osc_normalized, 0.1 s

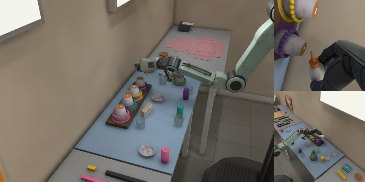R 757 5 979, 54 -76 -36, 82 57 0, 37, tips 19 28 149, 31 83 150, 8 84 150, -13 51 67. Base. Camera 151 1353 1699, 38 -77 -52, -90 -44 -1

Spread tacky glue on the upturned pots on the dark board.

[-0.053, 0.000, -0.011, 0.142, 0.104, -0.002, 0.62, 0.000, 0.000, 0.000, 0.000, 0.000, 0.000, 0.000, 0.000, 0.000, 0.000, 0.000, 0.000, 0.000, 0.000, 0.000]
